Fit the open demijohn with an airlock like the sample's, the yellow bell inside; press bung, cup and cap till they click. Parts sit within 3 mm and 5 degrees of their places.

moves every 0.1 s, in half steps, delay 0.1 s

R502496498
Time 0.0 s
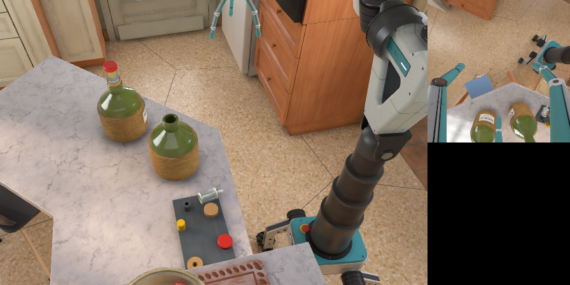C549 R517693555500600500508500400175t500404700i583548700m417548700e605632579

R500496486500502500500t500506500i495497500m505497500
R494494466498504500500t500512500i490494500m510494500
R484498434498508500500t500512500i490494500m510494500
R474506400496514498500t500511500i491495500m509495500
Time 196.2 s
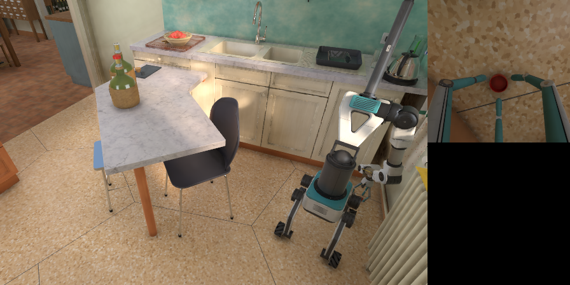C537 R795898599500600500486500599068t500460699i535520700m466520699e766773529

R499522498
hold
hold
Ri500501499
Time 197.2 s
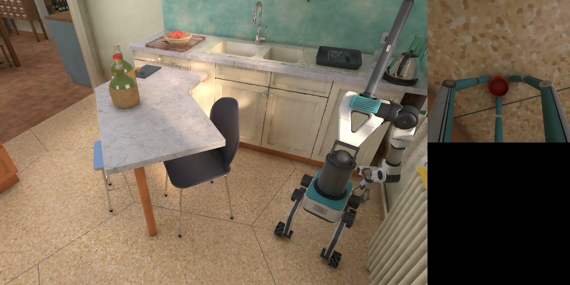C537 R795902599500600500486500599053t500468700i529517700m471516699e766774533

Rt500505499i493496498m505497499
Rt500510497i485492496m512493496
Rt500516495i479488493m520488493
Rm521489493
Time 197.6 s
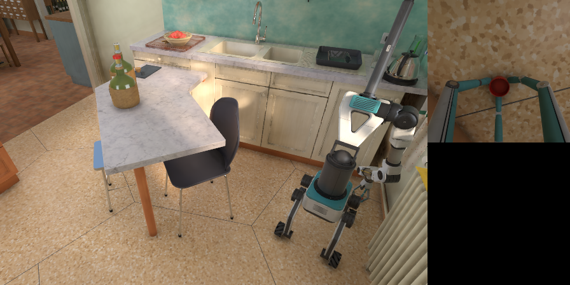C537 R795902599500600500486500599043t500474699i525515699m476514699e766774533

Ri480487494
hold
Rm520488494
R500498500
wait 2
R500480500
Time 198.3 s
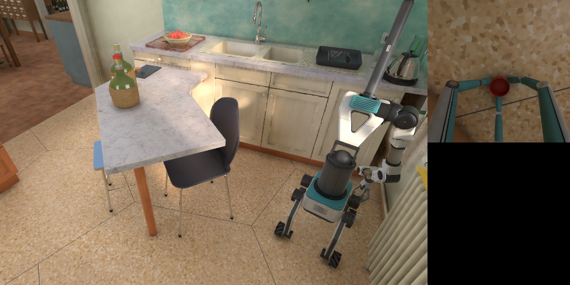C537 R795902599500600500486500599042t500474699i525514699m477513699e766774533

R497462500
R494438499499500496500
R489422498499500491500
R480406497499500486500
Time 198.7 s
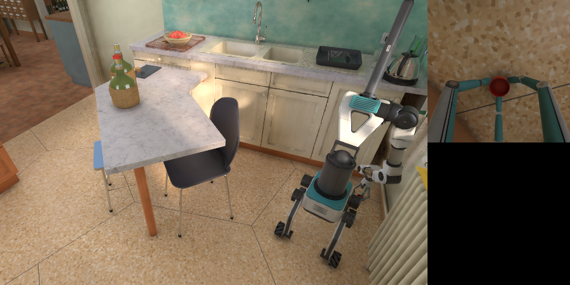C537 R795897599501600500486500599042t500474699i525514699m477513699e765773529

R476396495499500481500
R472392493496500478500i479488493
R474394494496500478500
R475410496497500480500
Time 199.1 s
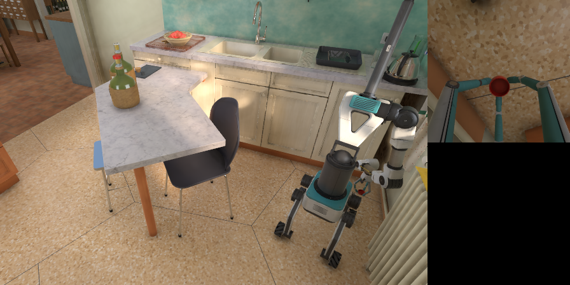C537 R792881598510599499486502599042t500474699i525514699m477513699e760772519

R480428497498500484500
R488456497
R494478499498500494500
hold
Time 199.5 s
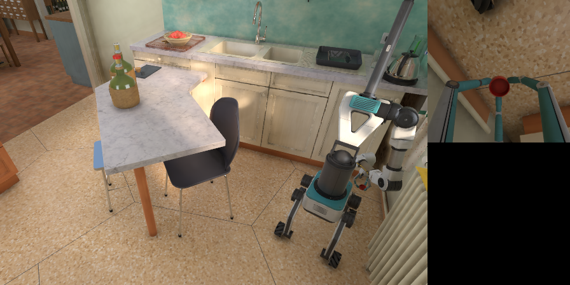C537 R789868597520598498486505599042t500474699i525515699m477513699e756771514

hold
hold
hold
hold
B497501501
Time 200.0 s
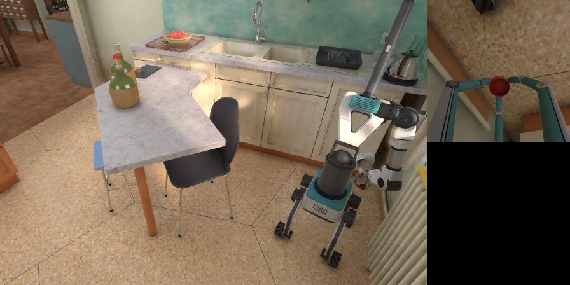C537 R789867597521598497486506599042t500474699i525515699m477513699e755771514

R499498498 B489505502
B478510504
B467515506
B457518508
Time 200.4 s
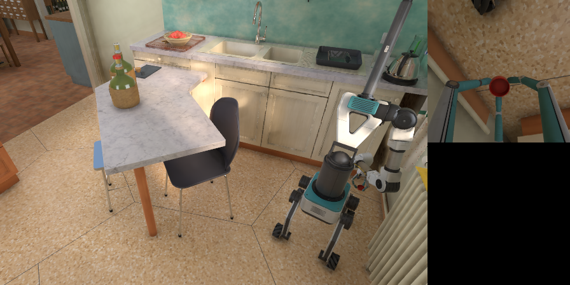C537 R783867594521598498485506599042t500474699i525515699m477513699e751771512

B449521509
B443523510
R500498500 B441524511
B441524511
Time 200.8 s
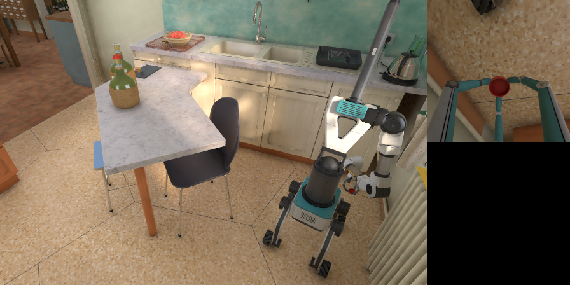C537 R760867584521598498482506598042t500474699i525515699m477513699e732771501

B443523510
B448521509
B455519508
B465515507
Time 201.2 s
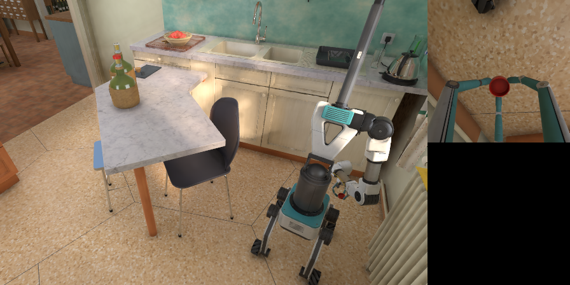C537 R737867573521598499479506598042t500474699i525515699m477513699e711771489

B475510505
B487505503
hold
hold
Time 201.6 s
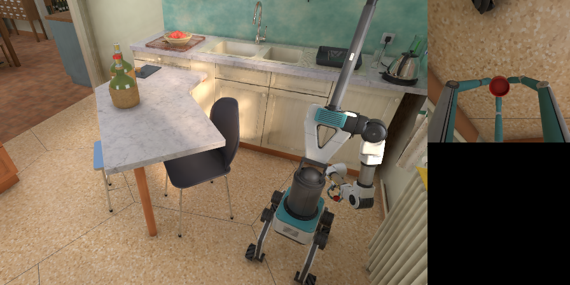C537 R728867568521598499478506597042t500474699i525515699m477513699e701771482

hold
hold
hold
hold
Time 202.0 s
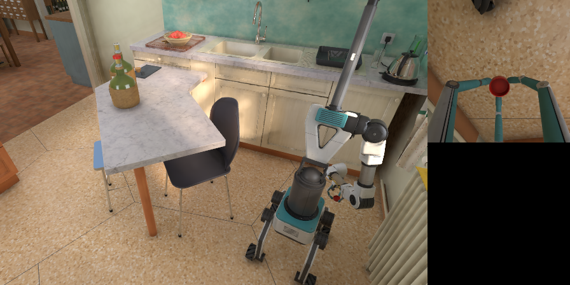C537 R728867568521598499478506597042t500474699i525515699m477513699e701771482

R501490502
R502480503502500499500e498488504
R504468505e494478505
R502456506e492464506
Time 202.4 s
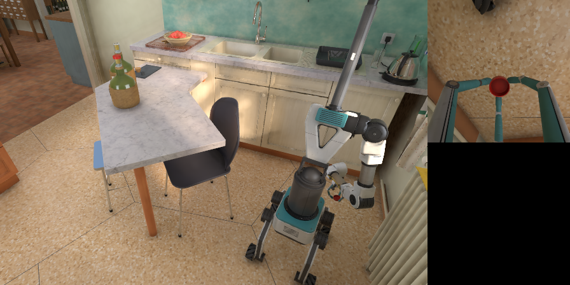C537 R729866569521598499478505597042t500474699i525515699m477513699e701771482

R501448504e492456506
R502438503e492450503
R501426502502500499500e493448500
R501432502e493448500
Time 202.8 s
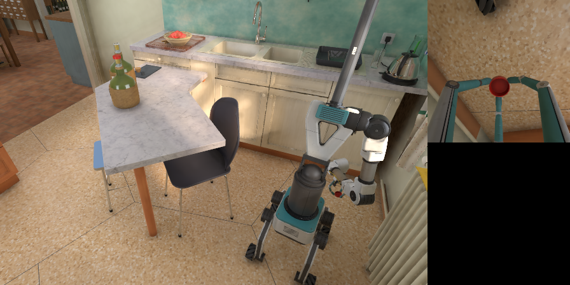C537 R729856570522598500478505597042t500474699i525515699m477513699e699764483

R498438501e494448502
R500444500e495448504
R500444500e495448504
R499442498i480487494m521488493e495448504
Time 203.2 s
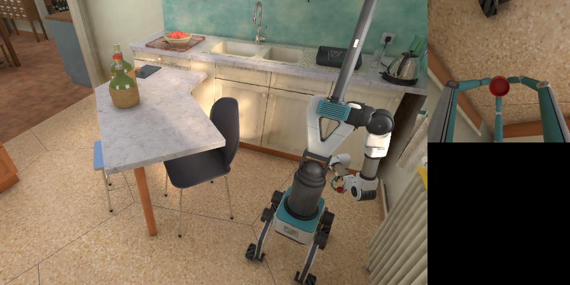C537 R729846570522598501478504597042t500474699i525515699m477513699e698755483

R497444500e495448504
R499444498e497448502
R499448498e497448502
R499448498e495448504
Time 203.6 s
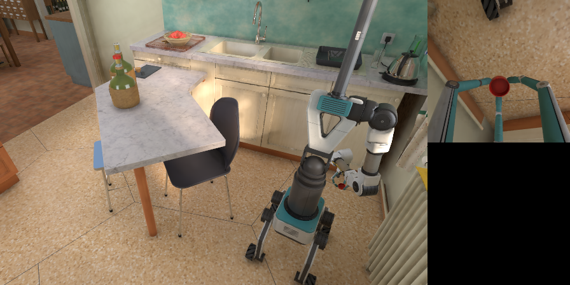C537 R729836570522598501478504597042t500474699i525514699m477513699e697746483

R497448500e495448504
R497448500e495448504
R496446498e495448504
R498448497e497446502
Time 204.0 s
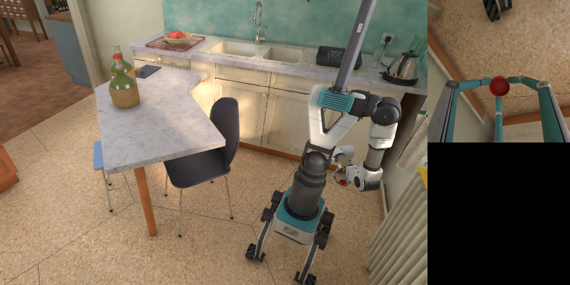C537 R729828570522598501478504597042t500474699i525514699m477513699e696737483

R498446497498500501500e497446502
R499448498e496446505
R498448497e495446504
R498448497e495446504
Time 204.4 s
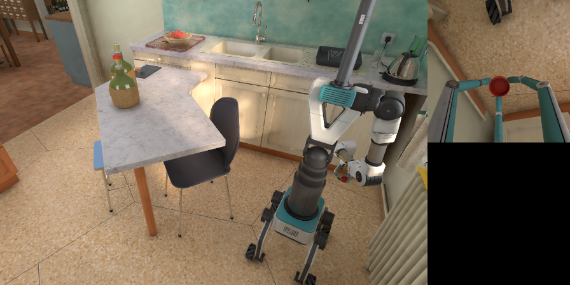C537 R729819570522598500478505597042t500474699i525514699m477513699e695728483

R498448497e497446502
R498448497e497446502
R496452495e495446504
R496458495498500501500e494446505
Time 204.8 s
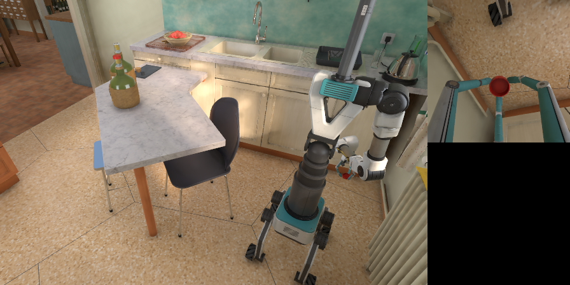C537 R729811569522598500478505597042t500474699i525514699m477513699e694719483

R496468495e495452506
Re496468505
R496492498
hold
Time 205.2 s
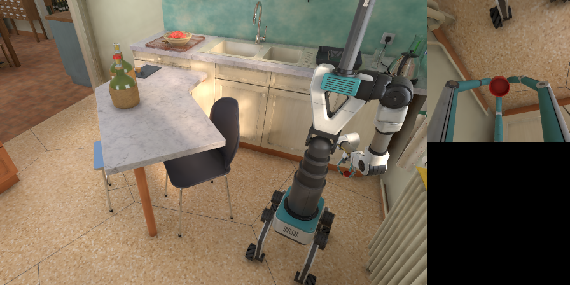C537 R728806569521598499478505597042t500474699i525514699m477513699e693711484

hold
R500494500
hold
hold
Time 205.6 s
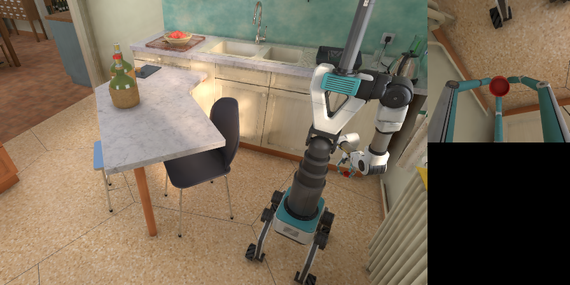C537 R728806568521598499478505597042t500474699i525514699m477513699e693711484

hold
Re530496498
R500496503e562490494
R501496502e589482492
Re596476496
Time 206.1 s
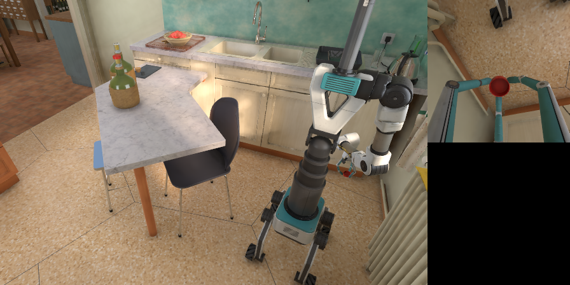C537 R728806569521598499478505597042t500474699i525514699m477513699e697710483

Re597472501
Rt499514497i479488494m520487493e596468506
Re594464513
Re589460520
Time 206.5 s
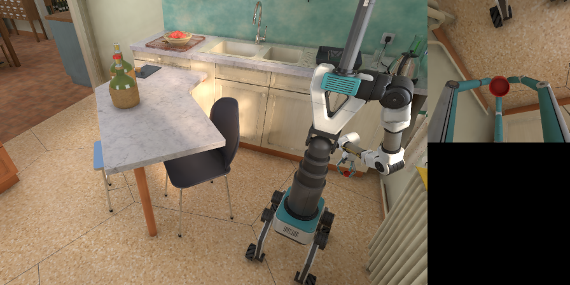C537 R728806569522598499478505597042t500474699i525514699m477513699e713706483

Re585458525
Re581456530
Re578454535
Rt499515496i481488494m521489493e571450540
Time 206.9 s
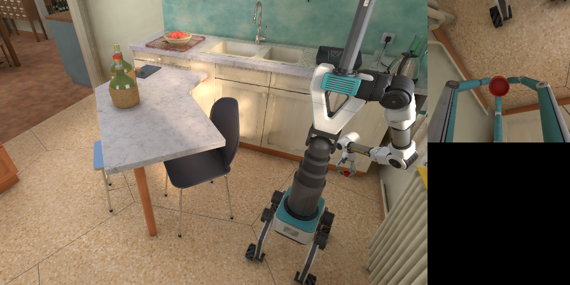C537 R728806569522598499478505597042t500474699i524514699m476512699e727699487

Re566450543
R500496500e559448546
Re554448550
Re549446553
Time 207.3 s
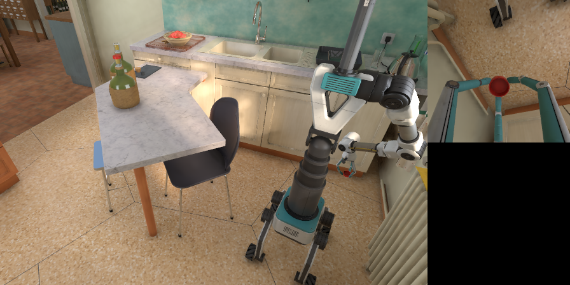C537 R728806569521598499478505597042t500474699i524514699m476513699e738691493

R501490504e543452548
R506476518502502503500e535460534
R512454536505504504500
R517432557508504507500
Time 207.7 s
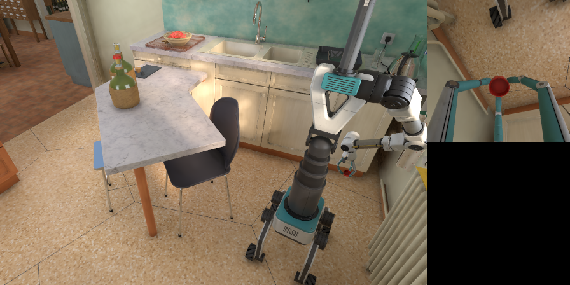C537 R728805570521598500478505597042t500474699i524514699m476513699e746683501

R518412571511504509500
R515400578511506509500
R509390577511506509500
R498386571509504509500e530456520
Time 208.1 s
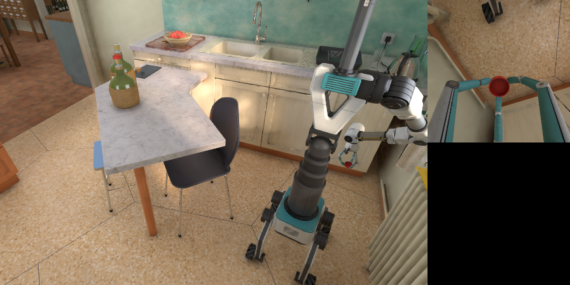C537 R731792581517598505481498598042t500474699i524514699m476513699e751677503

R487382564508504507500e527456520
R476378555508504507500e524458520
R467376546506504505500e521462519
R458376538505502504500e518464521
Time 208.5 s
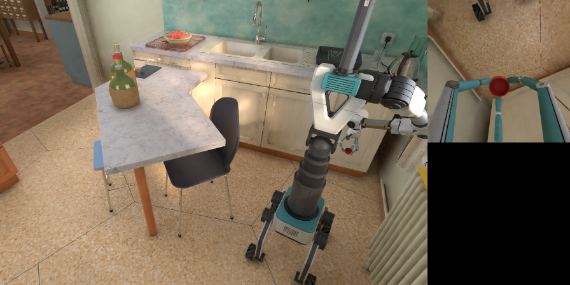C537 R730773592512599510484492598042t500474699i524514699m476513699e755670506

R453376534504502502500e513466525
R449376532504502502500e510468527
R448376531504502502500t499514496i482487494e506468532
R447378529502502503500e506468535
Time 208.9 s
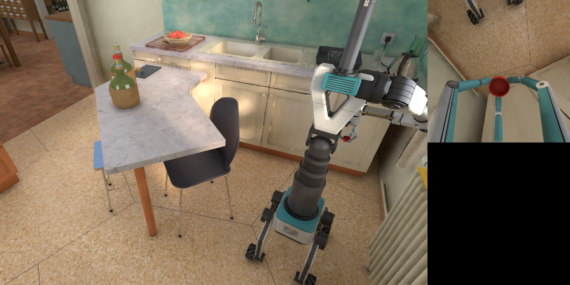C537 R723752599511599513485489598042t500474699i524514699m476513699e758664510

R450378529502502503500e504466539
R447378529502502503500e503462545
R447378529502502503500e504450549
R448380528502502503500e502448550
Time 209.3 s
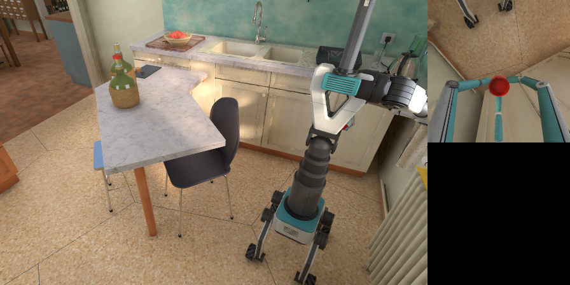C537 R714732604509599515487486598042t500473699i525513699m477513699e758658517

R454390526502502503500e499454546
R463412520e497466537
R473438514501500502500
hold
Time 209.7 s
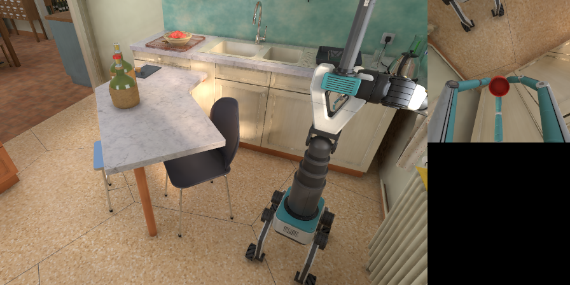C537 R706713609507598516488485598042t500473699i525513699m477513699e758651526

hold
R497494500
hold
Rt499515496i481489494
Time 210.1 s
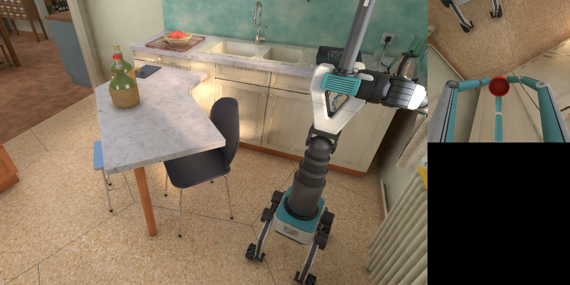C537 R705709610507598517488484598042t500473699i525513699m477513699e758649528

R497496500
R492482503
R486462508503500500500
R473434514
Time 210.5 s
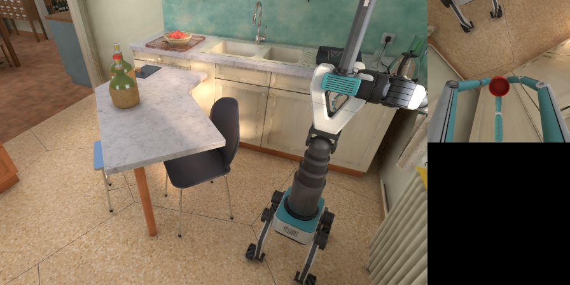C537 R705709610507598517488484598042t500473699i525514699m477513699e758649528

R466412518503502500500
R461394521501502502500e489448545
R461384521501502502500e494418546
R463378520e497404544
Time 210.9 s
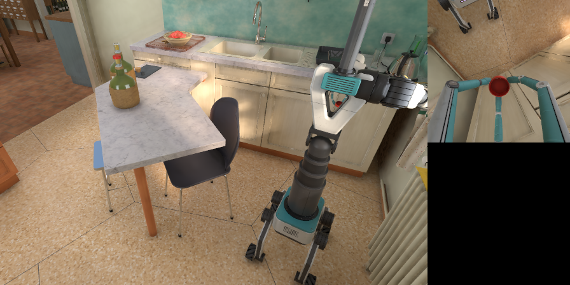C537 R700696613506598518489483598042t500473699i525514699m477513699e756643534

R464376519501502502500e498386538
R466378518502502503500t499515496m521488492e495394531
R469376515e495390524
R472374513504500502500e493392515
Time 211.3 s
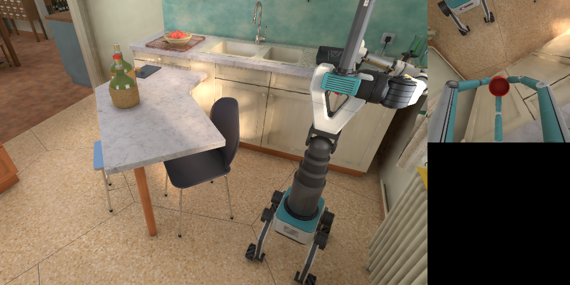C537 R694675616505598519490481598041t500473699i525514699m477513698e755626542

R477374512504500502500e489400513
R477374512505502504500e488400507
R477374509e484398505
R478372511502502503500e481402501
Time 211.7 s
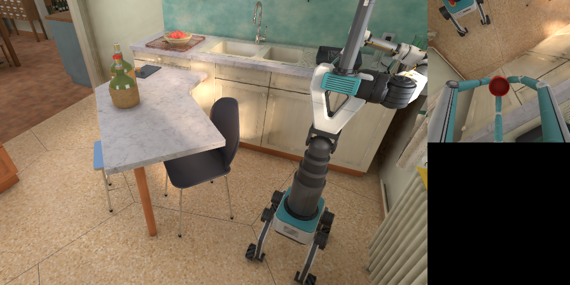C537 R690655619504598521491479597041t500473699i525513699m477513698e753608545

R477372509502502503500e478414501
R477374509502502503500
R477376509504502502500e469408495
R480378510504502502500e467406492
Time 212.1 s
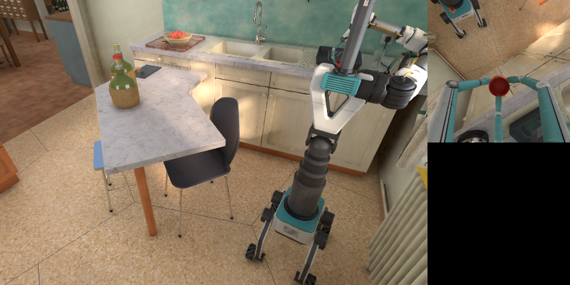C537 R687633621502597523492477597041t500473699i525513699m477513698e749592545

R480382510504500502500e467398479
R483400507504500502500e468416484
R486424505
R490454503
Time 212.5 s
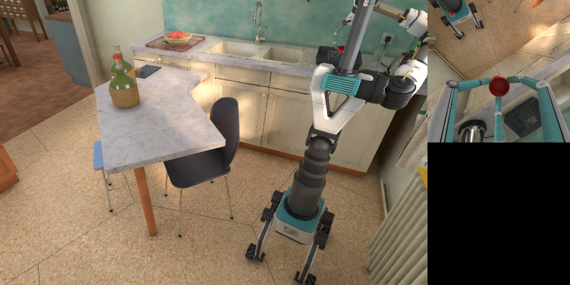C537 R684614623501597525493475597041t500473699i525513699m477513698e743575543

hold
hold
hold
hold
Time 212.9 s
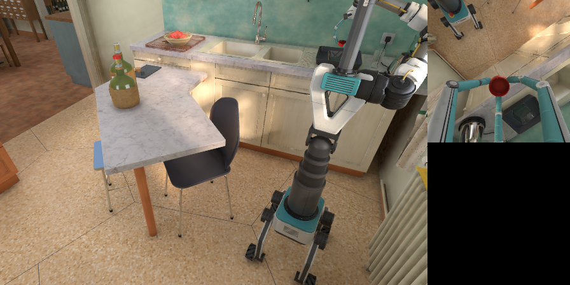C537 R683608623501597525493475597041t500473699i525513699m477513698e741571543

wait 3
R496498498t499515496i481490494m520487493
hold
hold
B498499500
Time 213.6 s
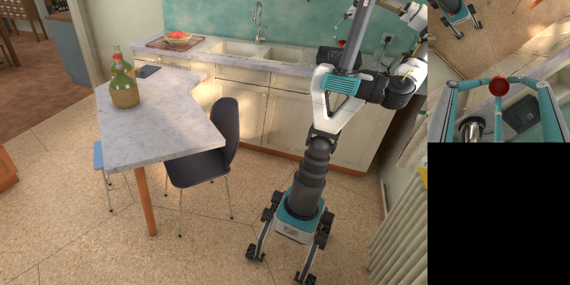C537 R683608623501597526493475596041t500473699i525514699m477512698e741571543

B492499500
R496498498 B483498499
Rt499515496i482489494m520488493 B472497499
B463496499
